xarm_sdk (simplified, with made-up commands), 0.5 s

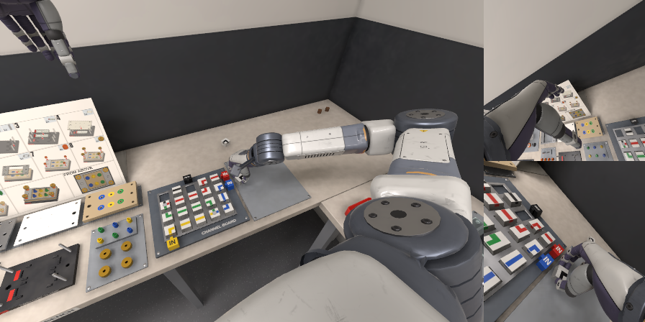R 476 -316 890, 0 0 -100, 100 6 0, 24, tips 15 26 124, 23 65 125, 7 66 125, -10 40 63, -21 39 56. L 624 -30 1295, 0 0 -100, -100 0 0, 96, tips 15 12 123, 21 -106 124, 4 -106 125, -13 -107 122, -28 -104 102. Base. Camera 114 -49 1430, 56 -42 -71, -61 -79 0
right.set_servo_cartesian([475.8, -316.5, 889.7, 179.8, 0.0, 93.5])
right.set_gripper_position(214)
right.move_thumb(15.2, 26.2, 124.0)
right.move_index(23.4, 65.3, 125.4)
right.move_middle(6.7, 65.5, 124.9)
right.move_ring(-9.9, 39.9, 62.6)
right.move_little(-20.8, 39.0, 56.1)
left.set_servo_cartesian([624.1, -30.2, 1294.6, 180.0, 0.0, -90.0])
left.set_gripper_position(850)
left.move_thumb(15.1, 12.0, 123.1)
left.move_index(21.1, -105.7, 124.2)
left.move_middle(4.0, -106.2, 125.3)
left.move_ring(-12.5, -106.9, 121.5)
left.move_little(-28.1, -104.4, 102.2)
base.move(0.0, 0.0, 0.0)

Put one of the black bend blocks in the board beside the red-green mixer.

right.set_servo_cartesian([493.0, -272.3, 939.3, 179.8, 0.0, 89.9])
right.set_gripper_position(84)
right.move_thumb(15.9, 33.2, 122.5)
right.move_index(22.8, 61.3, 124.6)
right.move_middle(6.5, 62.3, 123.6)
right.move_ring(-9.8, 40.9, 58.5)
right.move_little(-20.7, 39.9, 53.1)
left.set_servo_cartesian([624.3, -30.3, 1294.6, 180.0, 0.0, -90.0])
base.move(0.0, 0.1, 0.0)
